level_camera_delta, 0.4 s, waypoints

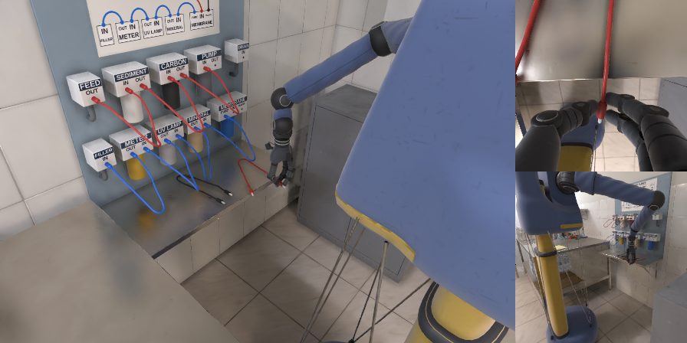R 133 872 1175, 3 100 -5, 75 1 67, 7, tips 0 -15 176, 15 14 178, -15 16 178. Base. Camera 1644, 3 57 82, 100 -4 0

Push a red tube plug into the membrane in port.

R524430483497552498493t500515494i500489496m500489496 B500500500
